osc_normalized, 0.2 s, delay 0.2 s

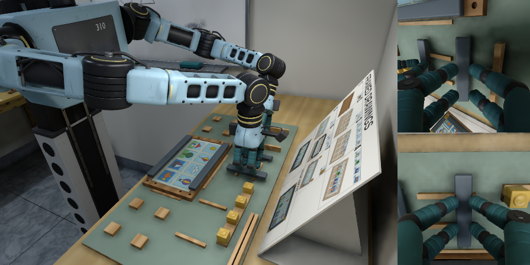R 541 50 44, 0 0 -100, -1 -100 0, 11, tips 18 -14 131, 19 14 131, -19 14 131, -19 -14 131. L 521 168 60, -2 -56 -83, 3 83 -56, 11, tips 19 13 132, 19 -14 131, -19 -14 131, -19 14 131. Base. Camera 720 -497 492, -44 74 -50, 88 47 -9

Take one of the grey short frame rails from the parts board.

[0.000, 0.000, 0.000, 0.000, 0.000, 0.000, 0.83, 0.000, 0.013, 0.000, 0.000, -0.013, 0.000, 0.000, -0.020, -0.001, 0.000, 0.016, 0.000, 0.000, 0.000, 0.000, 0.000, 0.000, 0.000, 0.81, 0.000, 0.000, 0.000, 0.000, 0.000, 0.000, 0.000, 0.000, 0.000, 0.000, 0.000, 0.000, 0.000, 0.000, 0.000]
